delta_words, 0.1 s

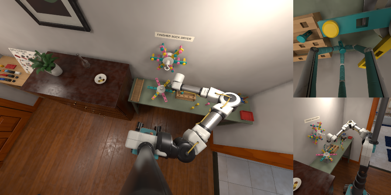R 291 983 515, 9 96 26, -64 -14 75, 17, tips 0 -13 198, 14 8 199, -13 8 199. Base. Camera 1853, 0 93 36, 100 0 0

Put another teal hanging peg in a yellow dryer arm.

R left 16 up 44 near 10 tipaway 3 ccw 16 tipleft 1 close 15t500516494i477487490m521487490 B500500500
